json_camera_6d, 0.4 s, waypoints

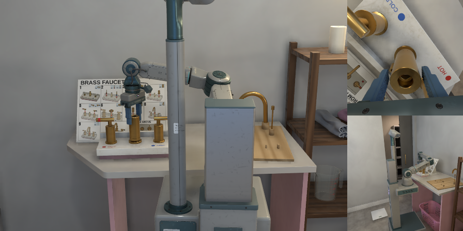R -166 17 1844, 2 95 30, -54 26 -80, 55. Base. Camera 706, -2 -96 -29
{"arm": {"position": [-0.166, 0.017, 1.844], "rotation": [0.841, 0.148, -0.520, -0.541, 0.259, -0.800], "gripper": 0.055}, "base": [0.000, 0.000, 0.000]}

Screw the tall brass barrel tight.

{"arm": {"position": [-0.166, 0.018, 1.844], "rotation": [0.809, 0.162, -0.565, -0.588, 0.250, -0.770], "gripper": 0.035}, "base": [0.000, 0.000, 0.000]}
